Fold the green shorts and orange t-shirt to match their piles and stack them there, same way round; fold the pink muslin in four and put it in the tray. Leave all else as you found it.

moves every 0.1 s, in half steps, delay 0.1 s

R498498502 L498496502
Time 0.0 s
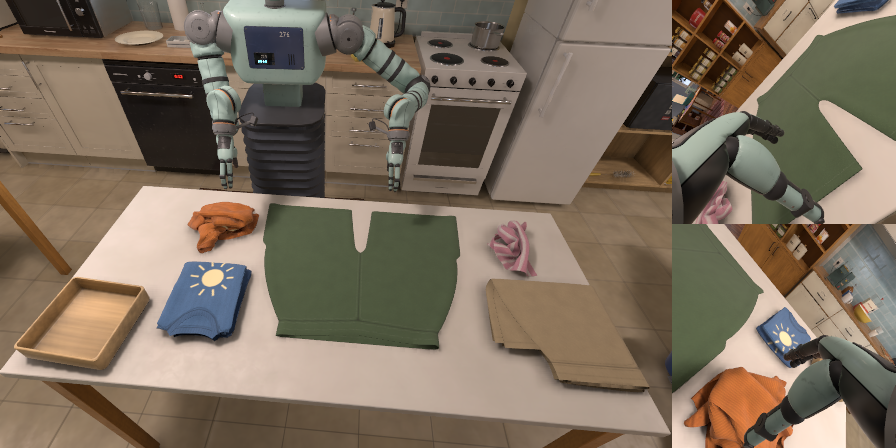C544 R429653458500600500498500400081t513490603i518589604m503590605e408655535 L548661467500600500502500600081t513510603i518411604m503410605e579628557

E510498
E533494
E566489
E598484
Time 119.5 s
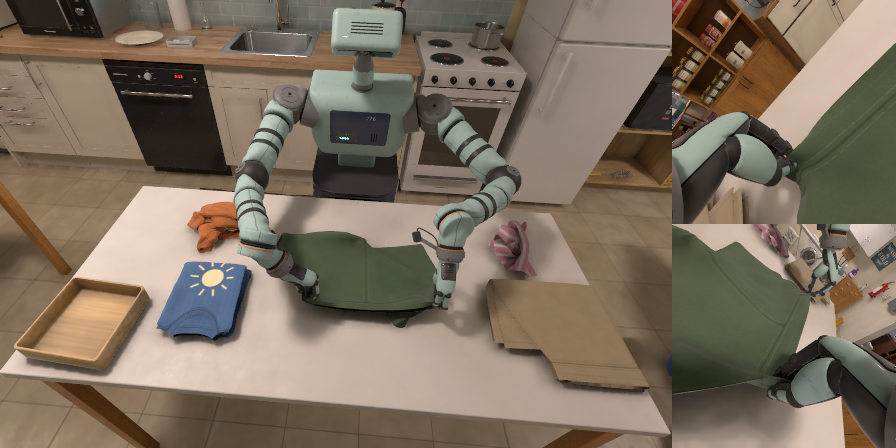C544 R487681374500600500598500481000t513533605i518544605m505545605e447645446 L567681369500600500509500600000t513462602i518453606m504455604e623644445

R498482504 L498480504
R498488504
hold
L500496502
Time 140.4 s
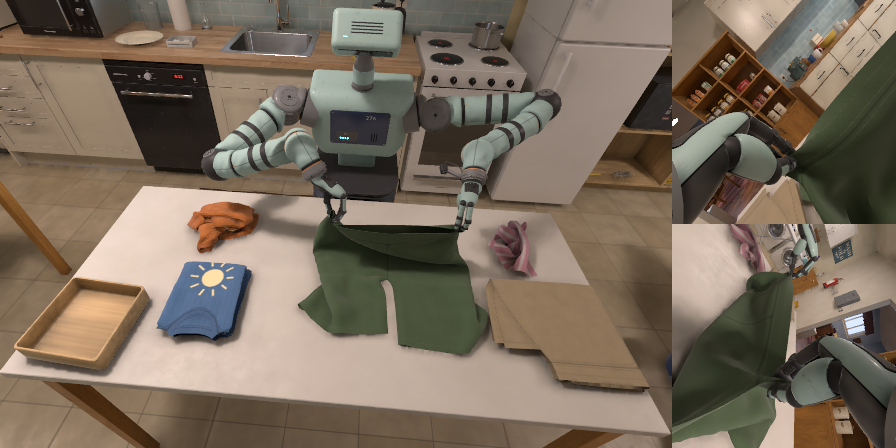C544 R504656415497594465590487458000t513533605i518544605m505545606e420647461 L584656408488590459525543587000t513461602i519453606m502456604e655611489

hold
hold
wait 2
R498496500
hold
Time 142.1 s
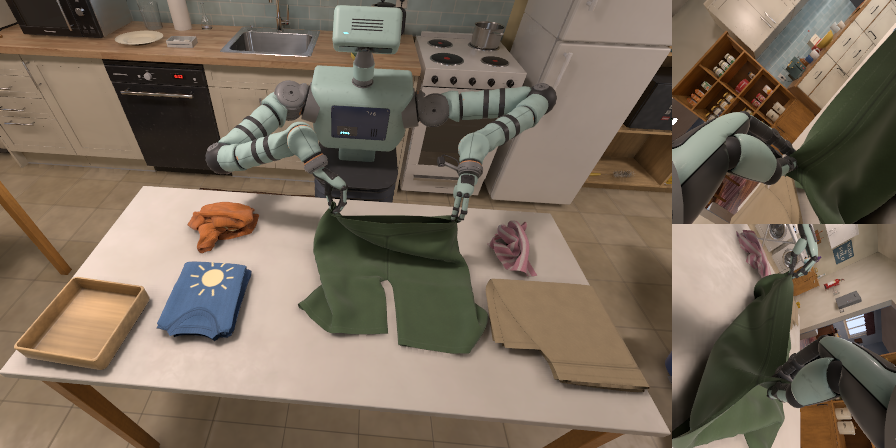C544 R505656432497594466590487458000t513533605i518544605m505545606e421646477 L586656425488590459525543587000t513461602i519453606m502456604e657610506

B440499499
L500500498502500500500 B441498500
B446498500
B453499500
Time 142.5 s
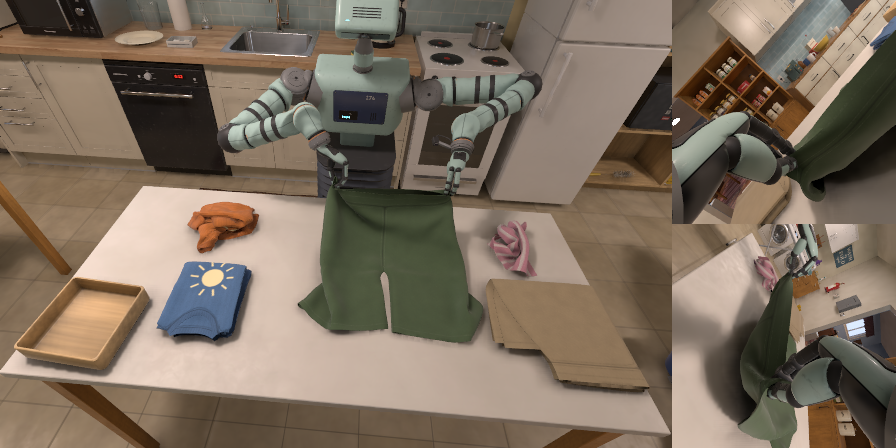C544 R506656458497594466590487458000t513533605i518544605m505545605e423646503 L587656450488591459525542587000t513461602i519453606m502456604e658612530

B464500500
B477500500
hold
hold
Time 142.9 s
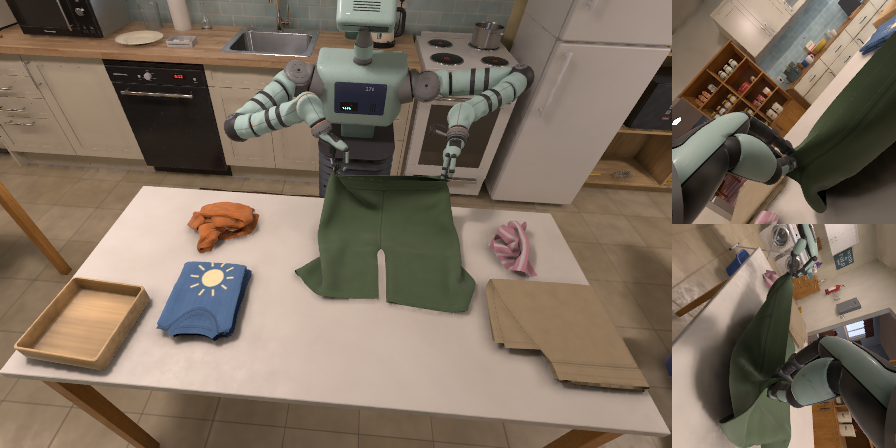C544 R507655469497594465590487458000t513533605i518544605m505545605e424647514 L588655462488590459525543587000t513461602i519453606m502456604e659612541

hold
hold
hold
hold
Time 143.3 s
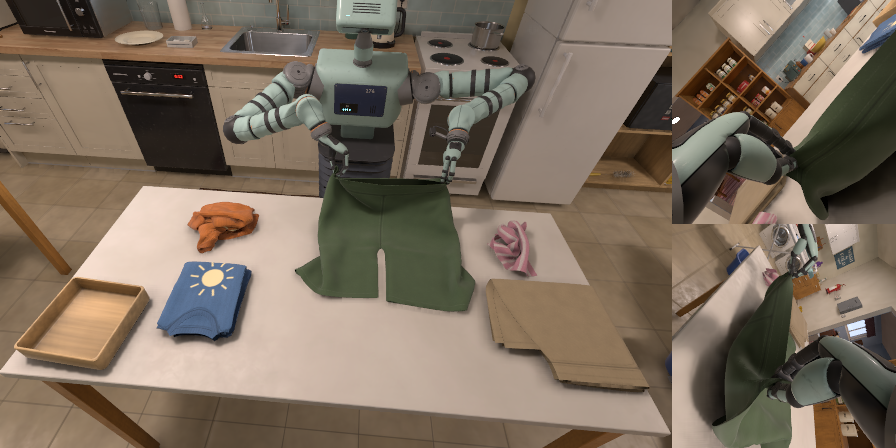C544 R507656467497594466590487458000t513533605i518544605m505545605e423646513 L588656460488591459525542587000t513461602i519453606m502456604e659611541

hold
hold
hold
hold
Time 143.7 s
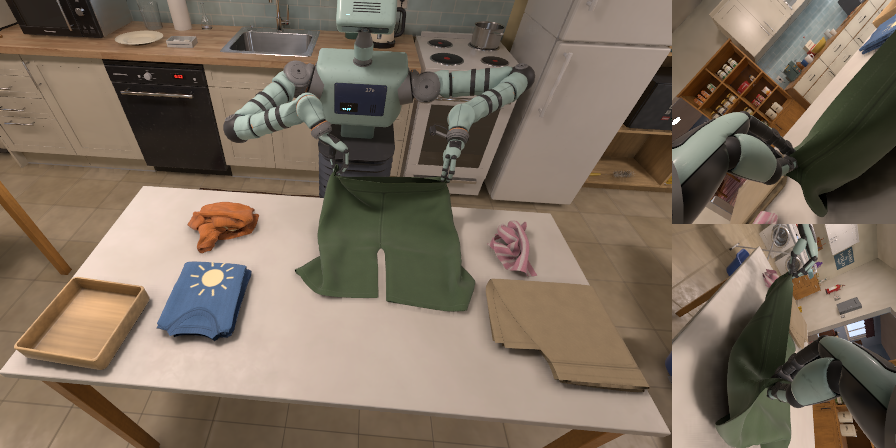C544 R507656468497594466590487458000t513533605i518544605m505545606e424646513 L588656460488591459525542587000t513461602i519453606m502456604e659611541

hold
hold
hold
hold
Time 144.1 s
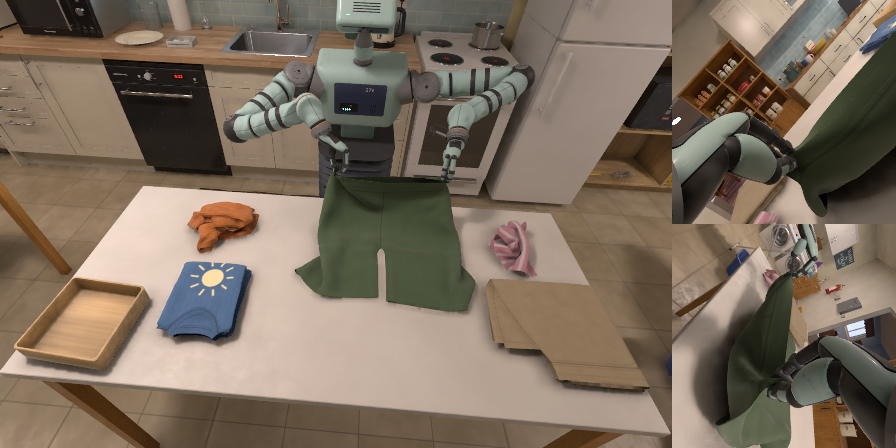C544 R507656468497594466590487458000t513533605i518544605m505545605e423646513 L588656461488591459525542587000t513461602i519453606m502456604e659611541

hold
R498508504 L498506504
R499518508502498500500 L499518508502502500500
R499530510504498500500 L501530512
R499540510506498501500 L501540512502504498500
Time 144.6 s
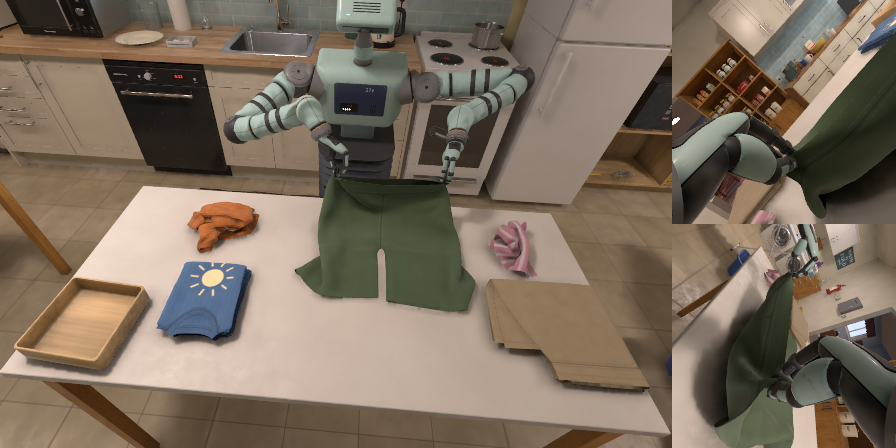C544 R507659468498594467590488459000t513533605i518544605m505545605e423649515 L588659461488591460526542587000t513461602i519453606m502456604e659613541

R499548512506496501500 L499548514504504498500
R499554514506496501500 L499554514504504498500
R499554516506496499500 L499554514504504498500
R499554516506496499500 L499554516504504500500
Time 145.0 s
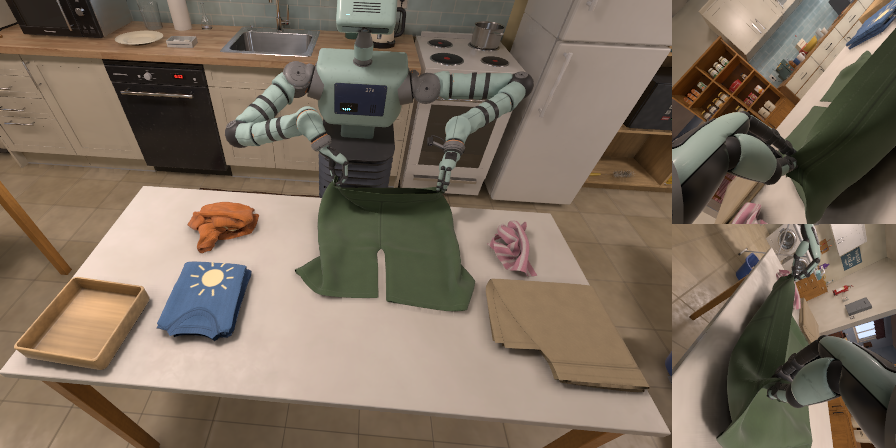C544 R507671471498596471591490460000t513533605i518544605m505545605e423656518 L588671464488592463529539587000t513461602i519453606m502456604e660620540

R499554514508496501500e504538520 L499556516504504500500
R497554514506496501500 L499554516504504498500
R499550514506496501500 L501550514504504498500
R499544512506496501500 L499544512504504498500
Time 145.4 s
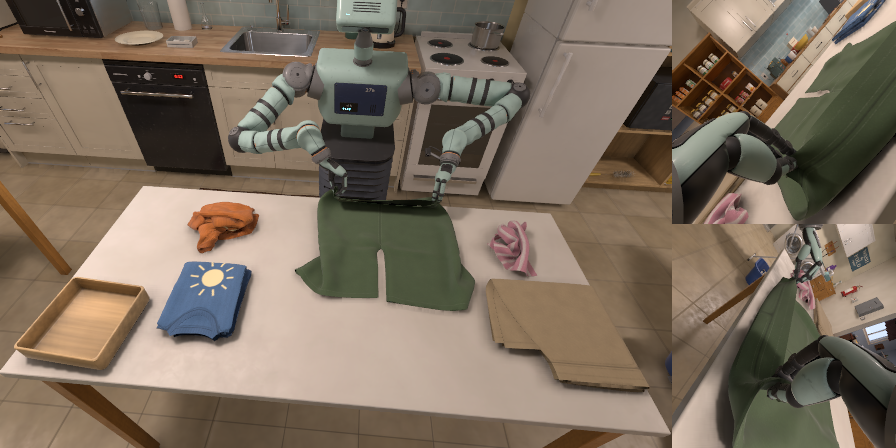C544 R507684474498597476593493463000t513533605i518544605m505545605e423664523 L588683467488593466532536587000t513461602i519453606m502456604e661629540

R499534510 L499534510
R499522508502498500500 L499522508502502500500
R498510504 L499508506
L500500504
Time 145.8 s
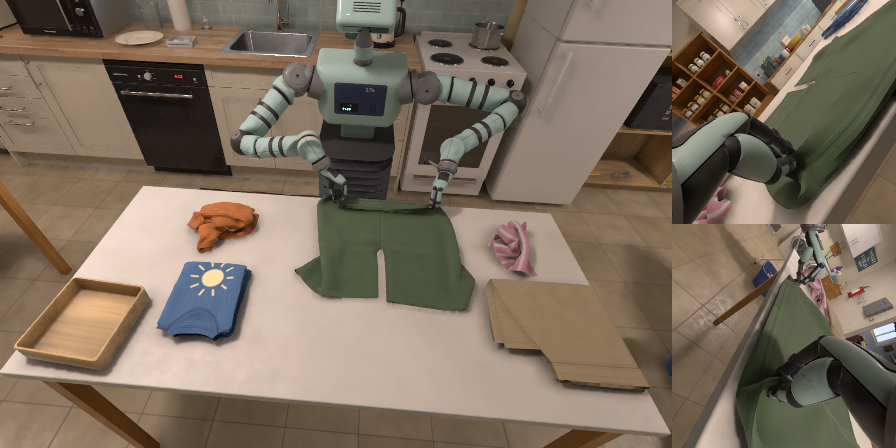C544 R507691476498598479593494465000t513533605i518544605m505545605e423666525 L588691468487594468534535587000t513461602i519453606m502456604e661633541

hold
hold
R499494508504498500500 L499494506504504498500
R497490514508496499500 L499490512508508495500
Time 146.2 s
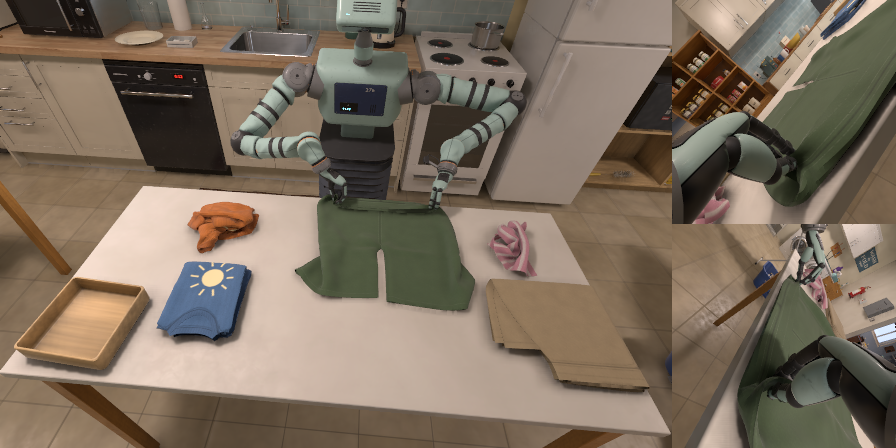C544 R507691476498598480594495465000t513533605i518544605m505545605e423666525 L588691469488594469535533587000t513461602i519453606m502456604e661632541

R498490520510494499500 L498488520511512493500
R498490526512492499500 L498488526515516493500
R497490532516490501500 L497490532517520490500
R497492536518488500500 L497492536519522488500
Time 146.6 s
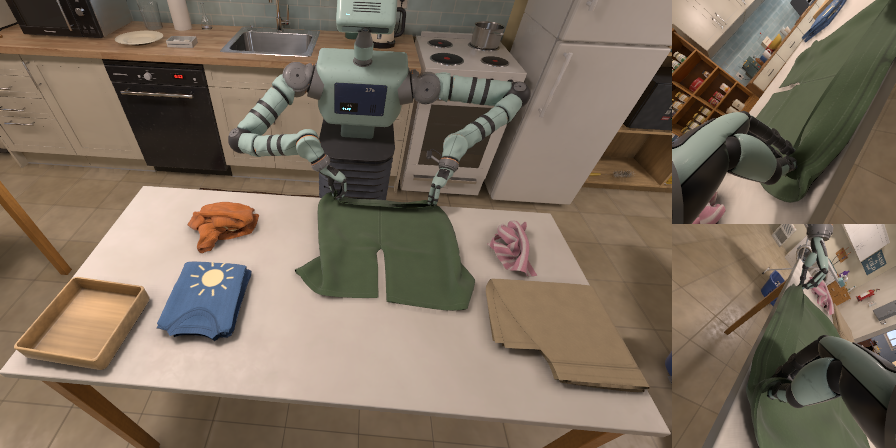C544 R507689481499599489596498470000t513533605i518544605m505545605e422663524 L588689474491598480547522586000t513461602i519453606m502456604e661623540

R498494538518488498500 L498494538521522488500
R498498540518488498500 L498496540521522488500
R498504542518490498500 L498502542519520488500
R498508544516492499500 L496506545519520486500
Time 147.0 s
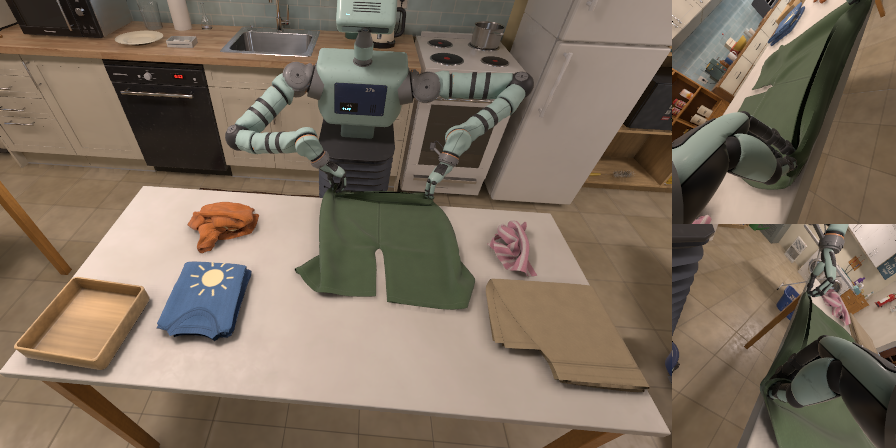C544 R507689490501600502598500479000t513533605i518544605m505545605e420661524 L588689483498600496561505579000t513461602i519453606m502456604e660616540

R498510542514494499500e497512510 L496510545519518484500
R498512540514494499500 L496514541517516486500
R499512532512494499500 L497512532513512489500
R498510524508496499500 L498508524509510491500
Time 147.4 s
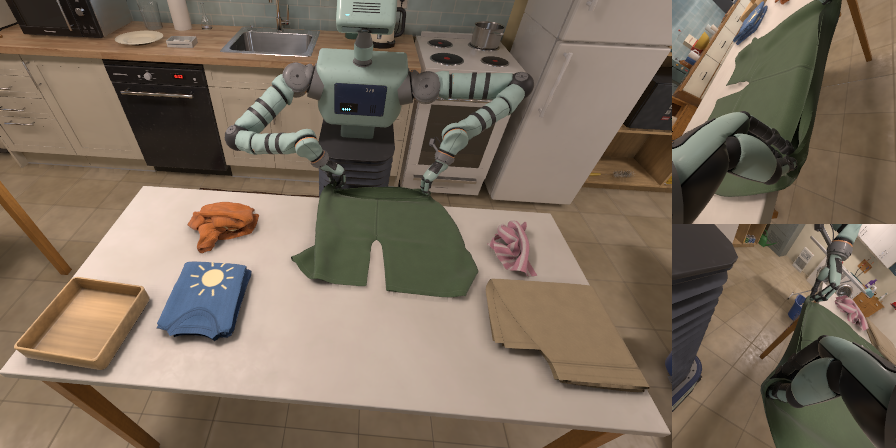C544 R507692499501599512599501483000t513533605i518544605m505545605e419663527 L587692492508599507570489571000t513461602i519453606m502456604e660617538

R499504514 L499502514
hold
hold
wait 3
L498500500
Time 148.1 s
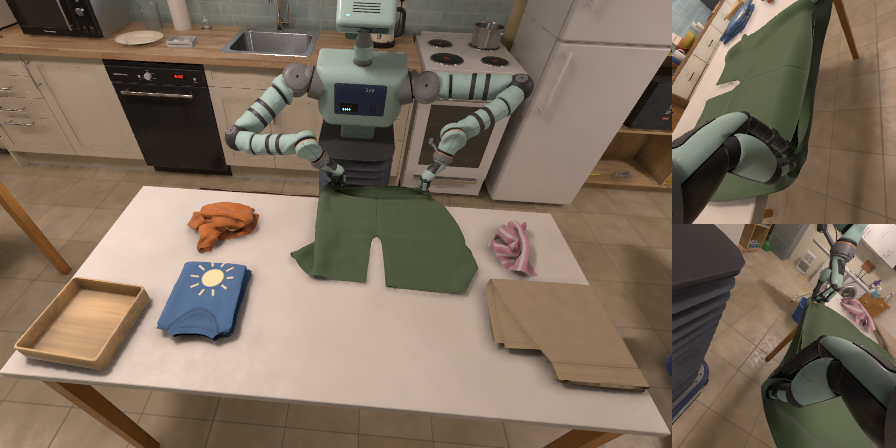C544 R507693500501599514599501484000t513533605i518544605m505545605e418663527 L587693493510599509572486569000t513461602i519453606m502456604e659618538

hold
hold
hold
Rt504530483i498482490m499491494 Lt504478487i497522489m502506496
Rt502510495i499498498m499504499 Lt501497498i498505497m501495500
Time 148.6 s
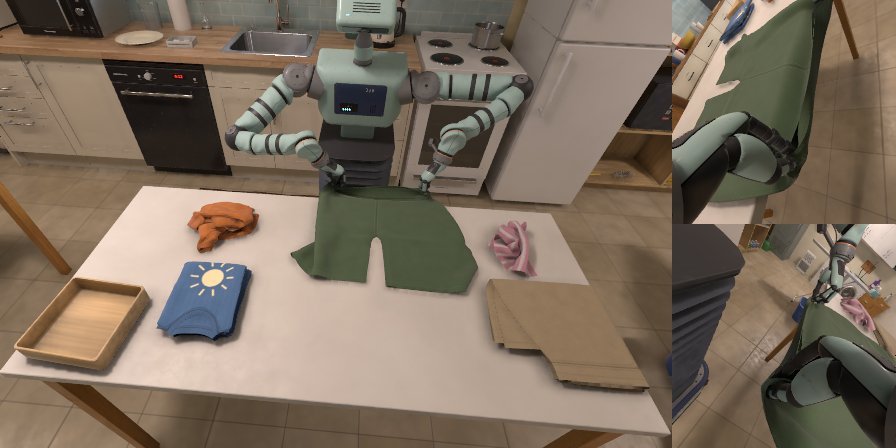C544 R507693500501599514599501484000t513533605i518544605m504545605e418663527 L587693493510599509572486569000t513461602i519453606m502456604e659618538

Rt500485500i500517500m500518500 Lt500520502i499486499m500481501
Rt501476500i500519500m501522500 Lt500529502i499481499m501477501
Rt501473500i500524499m501521500 Lt500531502i500478499m501479501
Rt500484500i500514500m500511500 Lt500517501i500487500m501490500
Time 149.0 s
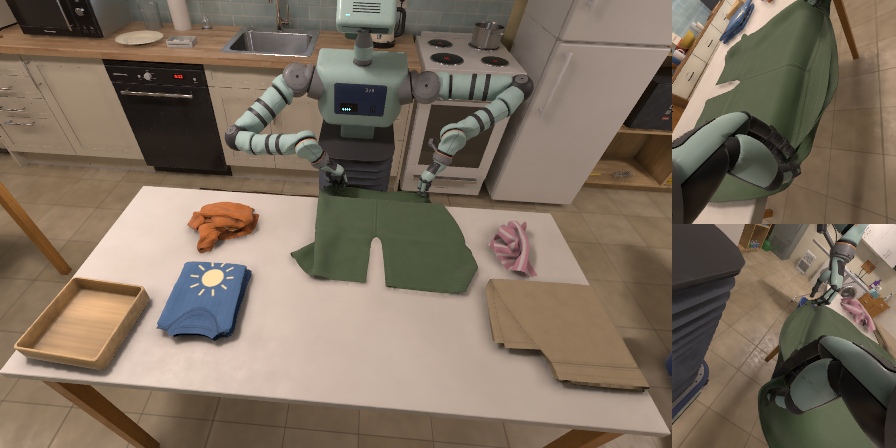C544 R507693500501599514599501484029t513519605i518559605m503562605e418663527 L587693493510599509572486569029t513480604i518439605m503437605e659618538

Rt500495499i500506500m500504500 Lt500506500i500496500
hold
Rt500501500m500499500 Lt500499500
hold
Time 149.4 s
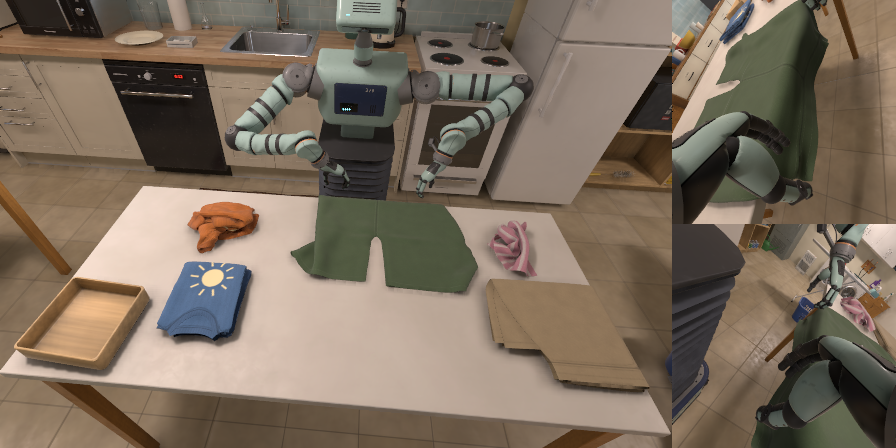C544 R507693500501599514599501484046t513510604i518569605m504569605e418663527 L587693493510599509572486569047t513491605i518431605m504431605e659618538

hold
hold
hold
hold
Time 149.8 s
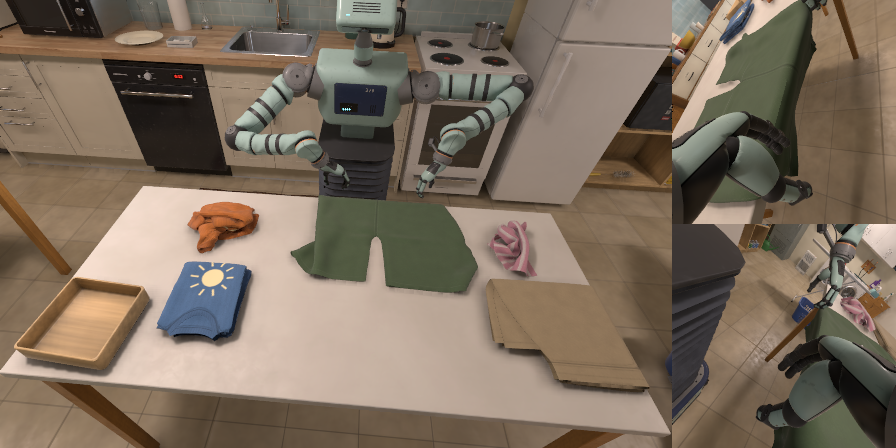C544 R507693500501599514599501484046t513510604i518569605m504569605e418663527 L587693493510599509572486569047t513490605i518431605m504431605e659618538

hold
hold
hold
hold
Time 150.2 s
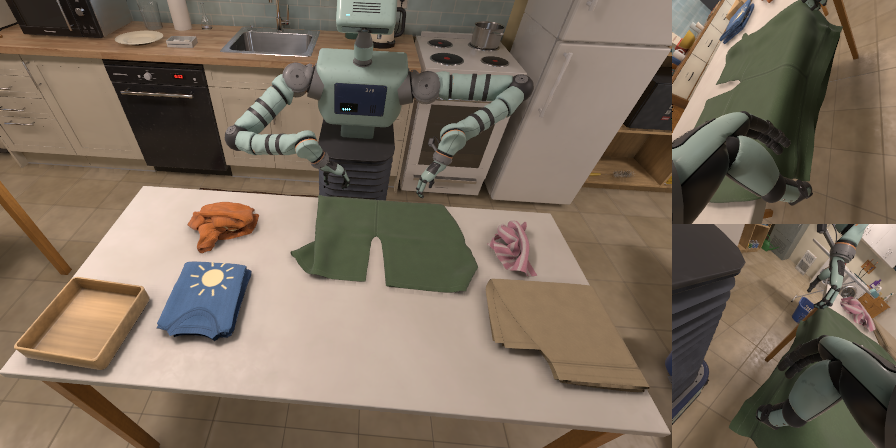C544 R507693500501599514599501484046t513510604i518569605m504569605e418663527 L587693493510599509572486569047t513490605i518431605m504431605e659618538

hold
hold
hold
hold
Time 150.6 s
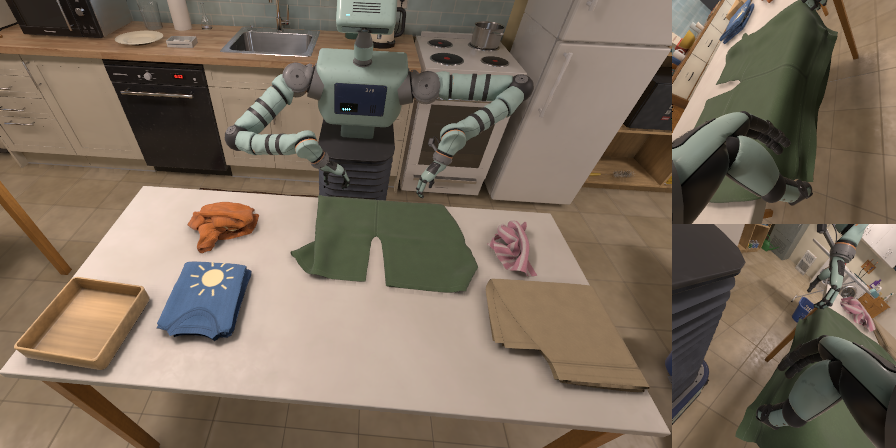C544 R507693500501599514599501484046t513510604i518569605m504569605e418663527 L587693493510599509572486569047t513490605i518431605m504431605e659618538

hold
hold
hold
hold
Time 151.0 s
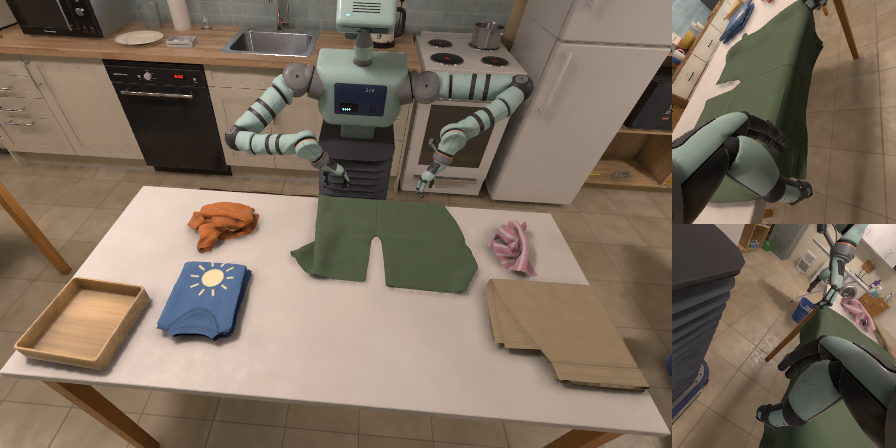C544 R507693500501599514599501484046t513510604i518569605m504569605e418663527 L587693493510599509572486569047t513490605i518431605m504431605e659618538

hold
hold
hold
hold
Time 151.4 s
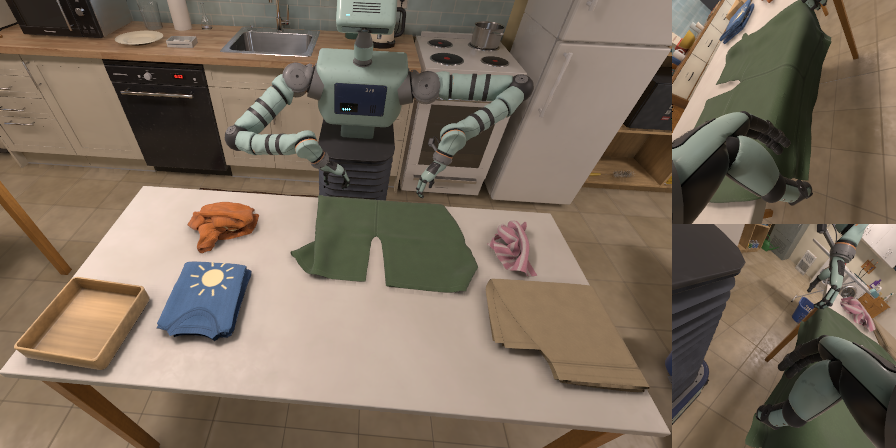C544 R507693500501599514599501484046t513510604i518569605m504569605e418663527 L587693493510599509572486569047t513490605i518431605m504431605e659618538

hold
hold
hold
R498482502 L500482502
R496464500 L502462502
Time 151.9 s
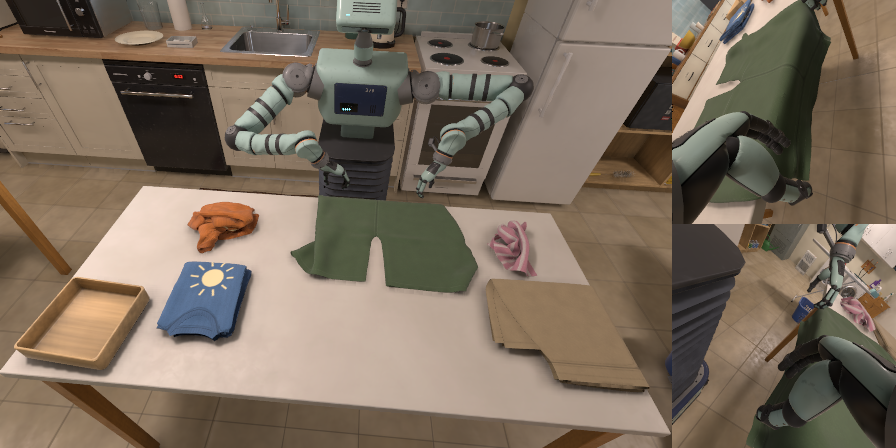C544 R507693500501599514599501484046t513510604i518569605m504568605e418662527 L587693493510599509572486569047t513490605i518431605m504431605e659617538

R494448501 L504446500
R492438499 L504440498
R487444495498502500500 L506446495500506502500
R487456491496502500500 L507456489498512504500
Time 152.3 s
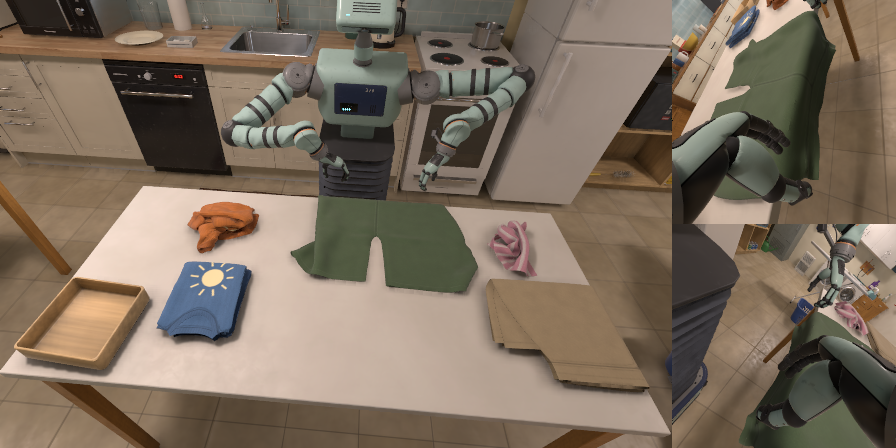C544 R505682500501599513599501484046t513510604i518569605m504568605e416654524 L588682492510599509572486568047t513490605i518431605m504431605e659609542

R484466481496504500500 L506464481498516504500
R479470468496506500500 L506470473496518504500
R476474456494506501500 L506474461497518506500
R475476448492506501500e502492496 L506476451497518506500
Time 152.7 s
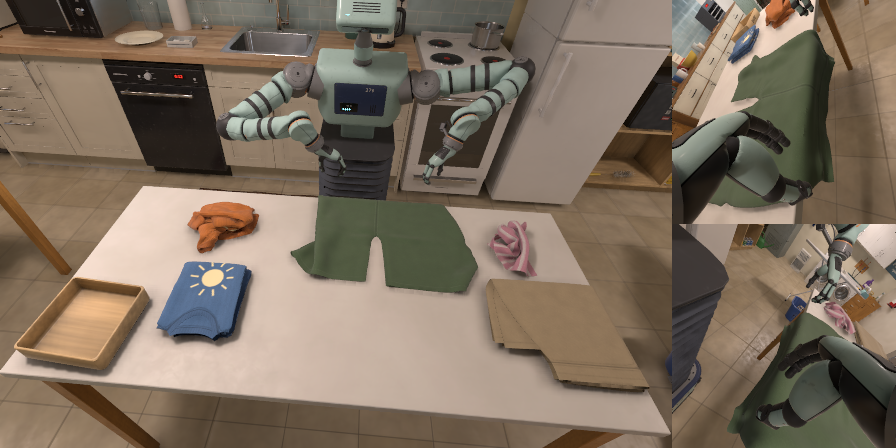C544 R501675494501599510598501480046t513510604i518569605m504568605e414649523 L590675487508600506580490559047t513490605i518431605m504431605e658607542

R472478436494506501500 L507478443496520504500
R467482427494504503500 L506480435496520504500
R464484415492504503500 L507484425496518504500
R463486409492506501500 L507486419496518504500
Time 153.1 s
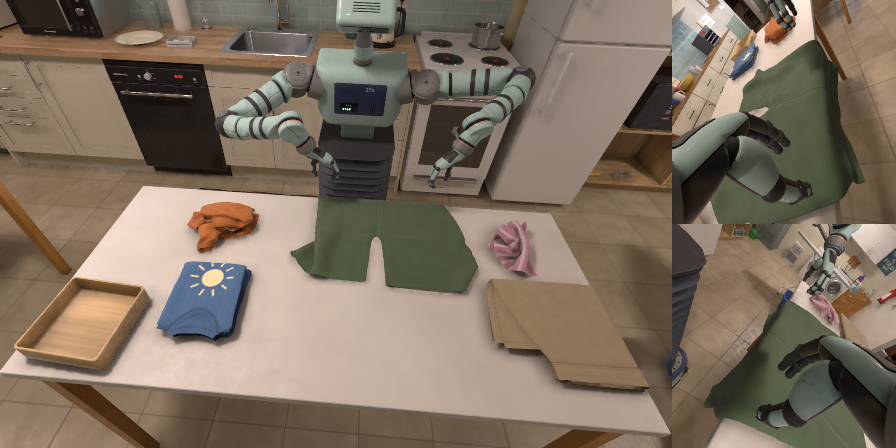C544 R495671478500600506597501477046t513510604i518569605m504568605e416646521 L591671473504600503589495546047t513490605i518431605m504431605e658616533

R463490409492506501500 L505490421496518504500e481540442
R466492415494506501500 L503492425494514505500e474538440
R471494430494504503500 L502494440496510502500e477536452
R479498450 L502498458496508502500e481526464
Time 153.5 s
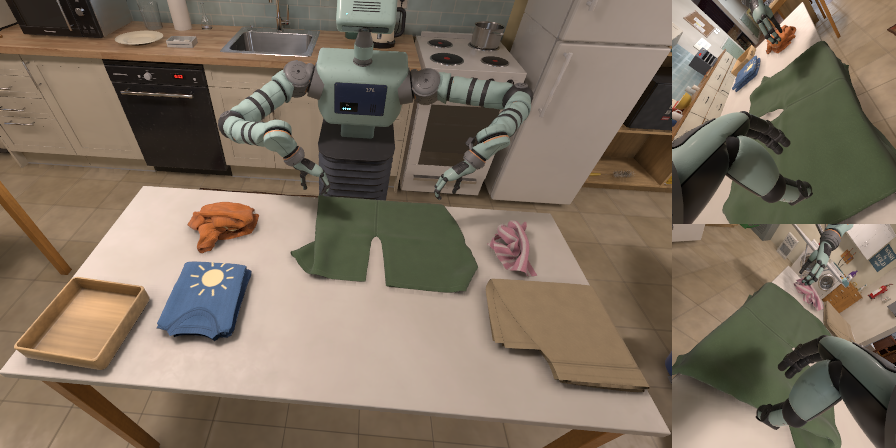C544 R487669458501600502596500473046t513510604i518569605m504568605e420645515 L592669456500600501594499535047t513490605i518431605m504431605e653624522

R488496475496502500500 L502496478
hold
hold
L500496502500500498500
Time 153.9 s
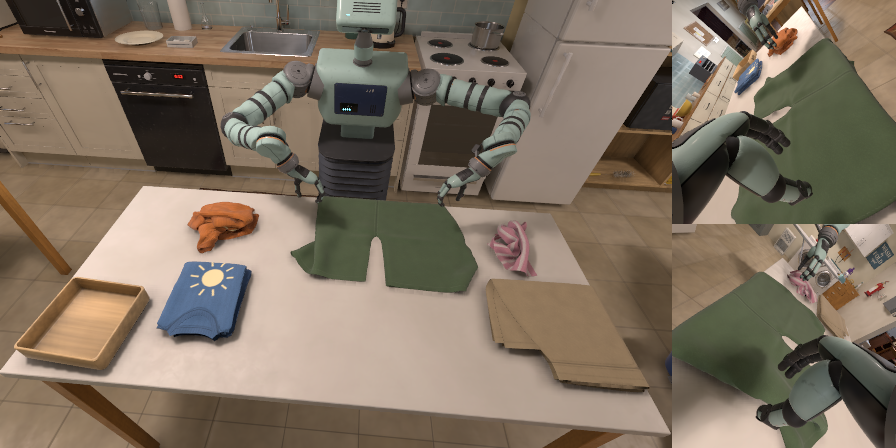C544 R485669453500600500596500472046t513510604i518569605m504568605e421645515 L593669451499600500595501532047t513490605i518431605m504431605e652625520

R500498500
hold
hold
L498496504 B507502500
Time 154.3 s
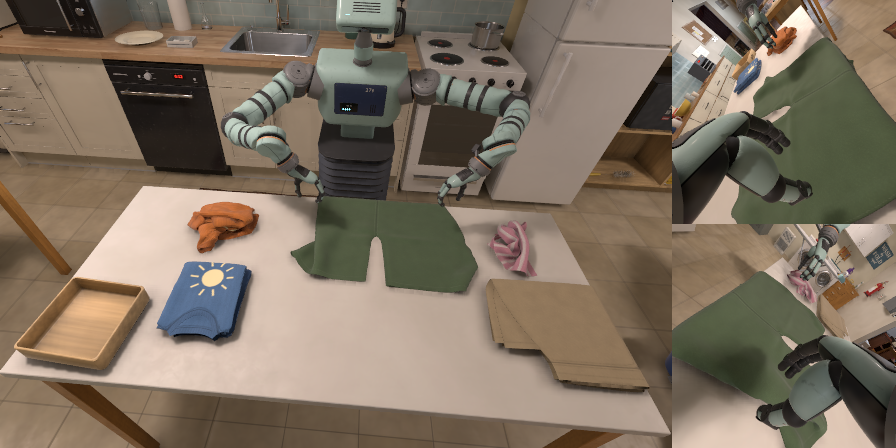C544 R485669453500600500596500472046t513510604i518569605m504568605e422645514 L593669451500600500595500532047t513490605i518431605m504431605e652625519

B520505500
B533507499
B543510499
B549512499
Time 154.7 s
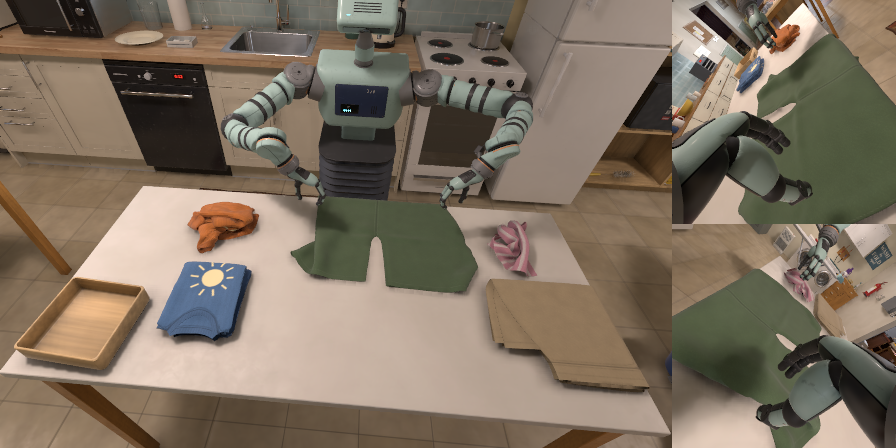C544 R486669444500600500596500472046t513510604i518569605m504568605e424645501 L594669441500600500595500532047t513490605i518431605m504431605e653626505

B551512499
B548510499
B540509499
B529507499
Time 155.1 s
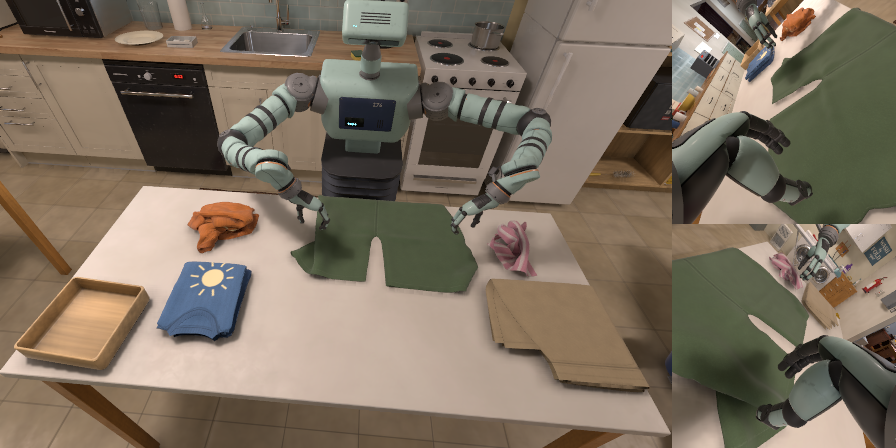C544 R489669420500600500596500472046t513510604i518569605m504568605e426645481 L597670418500600500595500532047t513490605i518431605m504431605e656625485

B515504499
hold
hold
hold
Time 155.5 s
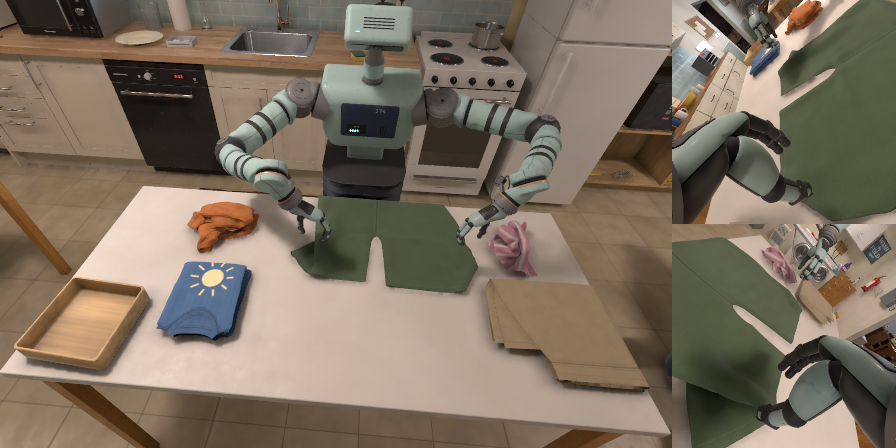C544 R490669416500600500596500471046t513510604i518569605m504568605e426645478 L597669413500600500595500532047t513490605i518431605m504431605e657625481

hold
hold
hold
hold
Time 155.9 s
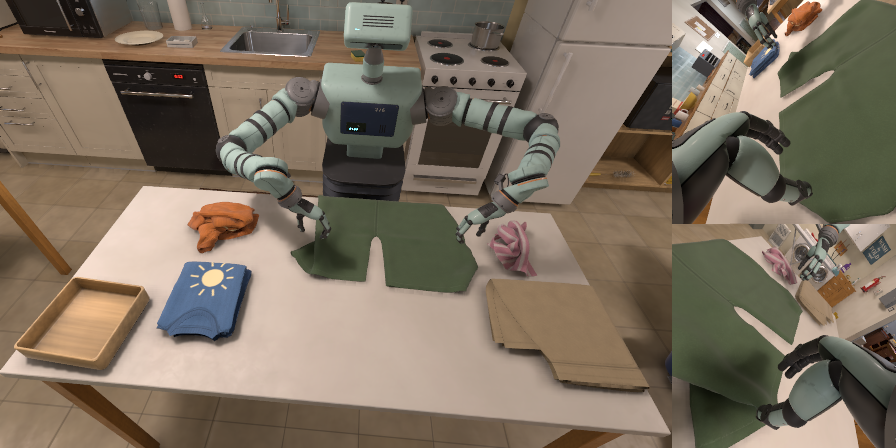C544 R490669415500600500596500471046t513510604i518569605m504568605e426645477 L597670412500600500595500532047t513490605i518431605m504431605e656625480

hold
hold
Ri500499500 Lm500501500
R496498502500502500500t500505500i500495500m500495500 L493498495500494500500t500495500i500505500m500505500
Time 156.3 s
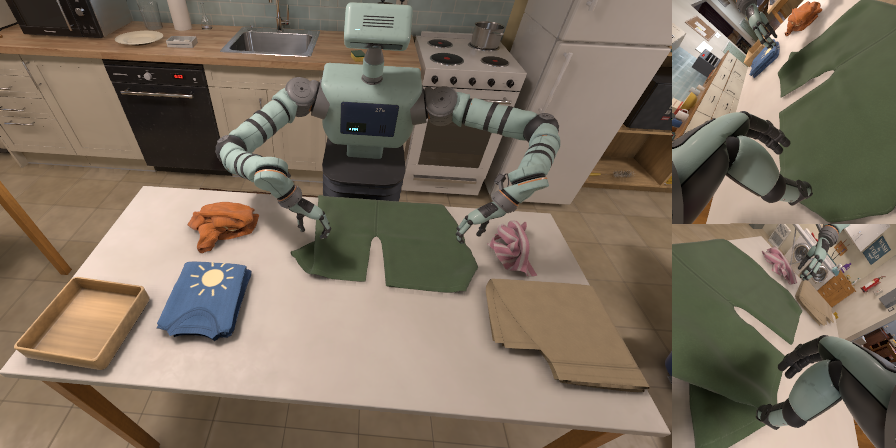C544 R490669416500600500596500471046t513510604i518569605m504568605e426645477 L597669413500600500595500532047t513490605i518431605m504431605e656625481

R490498505500506500500 L489498489500488500500
R485498510500510500500t500505500i500495500 L484498485500482500500i500505500m500505500
R483498512500512500500t499500500i500499500m500501500 L480498480500478500500t500496500i500504500m500504500
R481502512500512500500t500508499i500494500m500498500 L478500476498474500500t500492499i500506499m500503499
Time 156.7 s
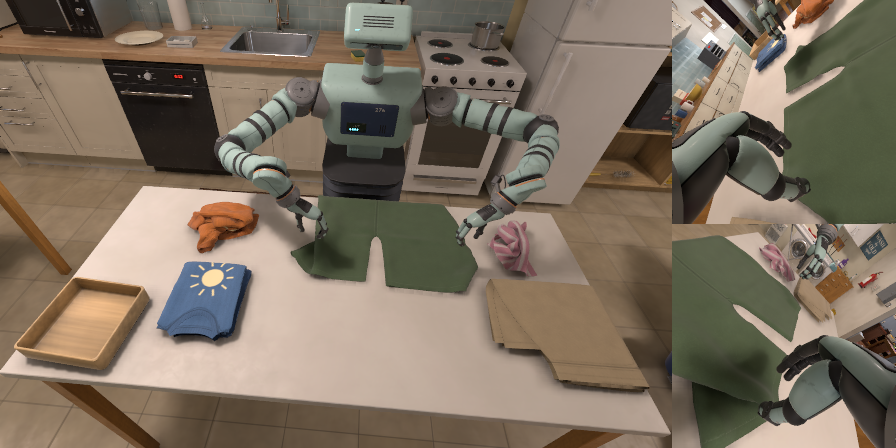C544 R487669417500600500594500466036t513515604i518564605m504564605e424645480 L595670409500600501591500541037t513486605i518436605m504436605e655626478

R481506510500514500500t500501500i500498500 L477504474498470500500t500499500i500502500m500502500
R483506508500516500500t501508499i500495499m500497500 L475506474500468500500t500493498i500505499m500503499
R483508508500516500500t502519495i500488497m500493498 L478508476500468500500t500501500i500498500m500500501
R483510510500514500500t500499500i500501500m500499500 L480510478498468500500m500499500
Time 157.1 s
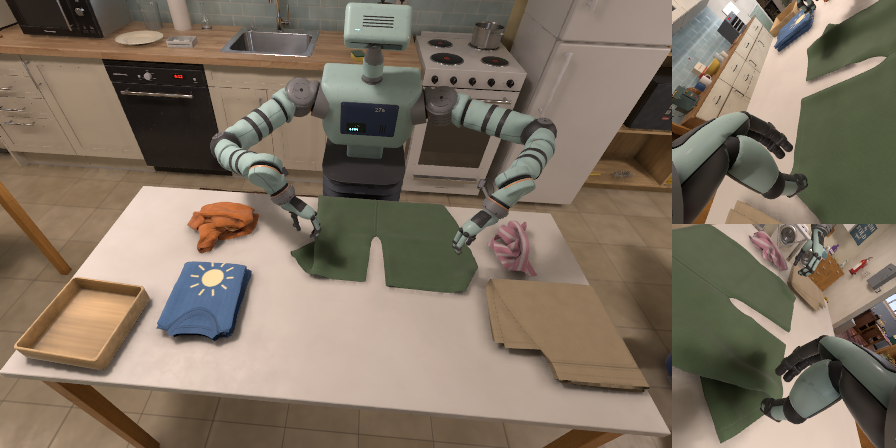C544 R484671418500600500590500456028t513520604i518559605m504562605e420645484 L590671403500600501579499561027t513480604i518441605m504440605e652626474

R485512510500514500500 L482512478498468500500
R487514507500516500500 L482512480498468500500
R490516505500516500500 L482516482498468500500
R490518505500516500500 L484518483498468500500t500501500
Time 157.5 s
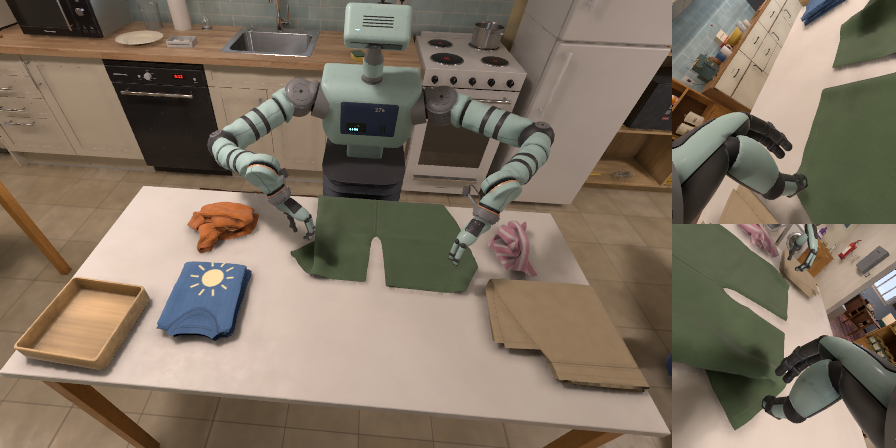C544 R480675419500600500584500446030t513519604i518561605m504561605e417647488 L586675398500600500562500579031t513482604i518438605m504438605e649628471

R490520505500516500500 L486518483500470498500
R492522505500514500500 L488520485500470498500
R494522505500514500500 L488522485498468500500
R496524504500516500500 L491522487498468500500
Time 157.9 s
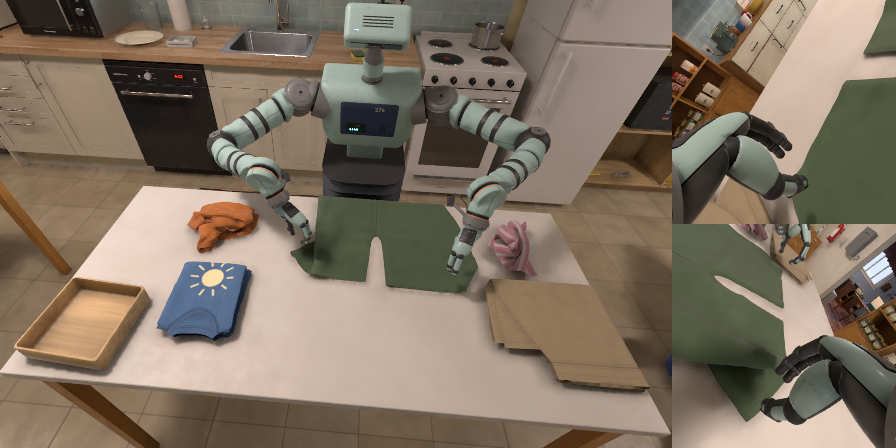C544 R479680420500600500577500436031t513518604i518561605m504561605e416649491 L583680394500600500542500591032t513483604i518438605m504438605e645630466

R496524502498516500500 L493522489500468500500
R498526502498514500500 L493526491500472500500
R500528502500512500500 L493530493500476500500
R502534502 L495534494500484500500
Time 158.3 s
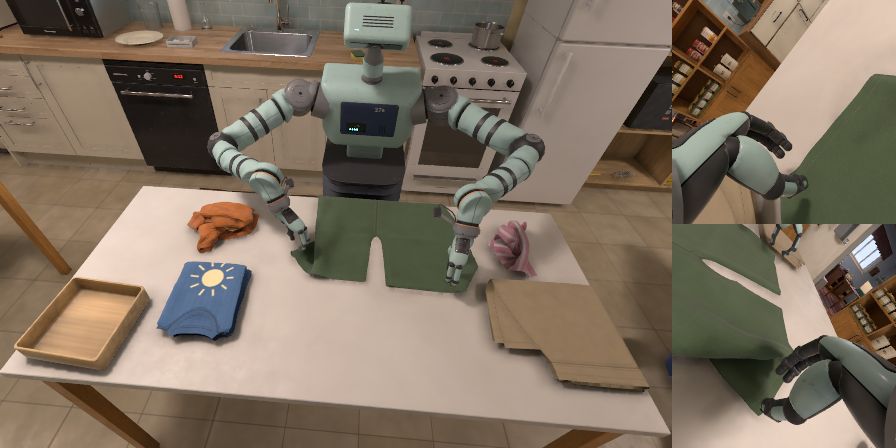C544 R478686420500600500569500428031t513518604i518561605m504561605e416652493 L581686391500600500520500598032t513483604i518438605m504438605e641634463

R502538500 L497538494
R502534500 L498534498
R502524502 L500524500
R502512502 L500512502
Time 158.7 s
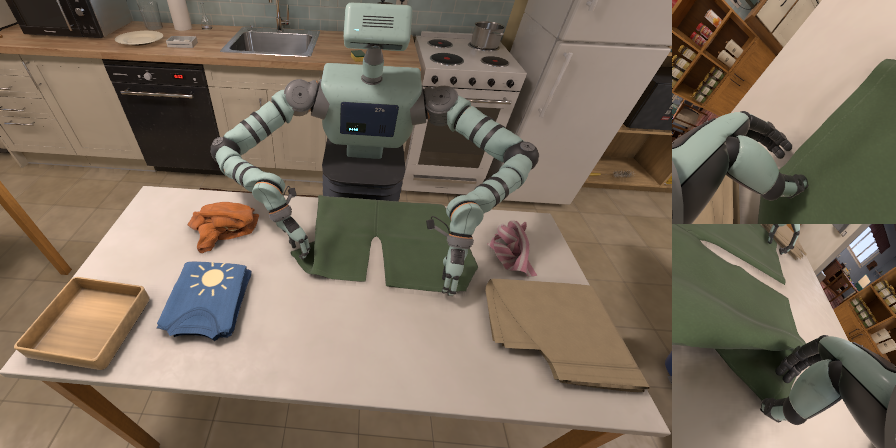C544 R478694420500600500568500427031t513518604i518561605m504561605e417656494 L580694390500600501515499599032t513483604i518438605m504438605e639638462

hold
Rm500501501 L500498502
R500500502i500501501
Rt500502501i500499501m500499501 Lt500498500i500502500m500502500
Rt501506500i500497500m500499500 L500498502t500494499i500503500
